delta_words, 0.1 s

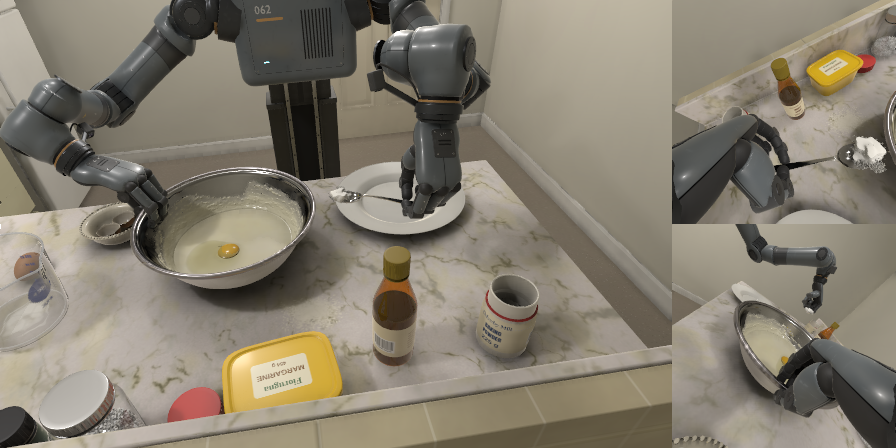R -361 433 614, 21 98 -4, 96 -21 -19, 6, tips 17 40 123, 25 61 124, 6 64 124, -14 66 120. L 90 381 531, -27 93 26, -21 -32 92, 0, tips 17 -34 108, 24 -51 109, 6 -45 66, -13 -41 59. Camera 519, -3 61 79, 100 6 0

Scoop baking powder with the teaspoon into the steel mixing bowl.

R right 0 tipaway 0 close 6t501506498i500496499m500499500r500500500 L left 39 down 1 away 6 tipaway 1 cw 5t502496498i500503498m500500499r500500500
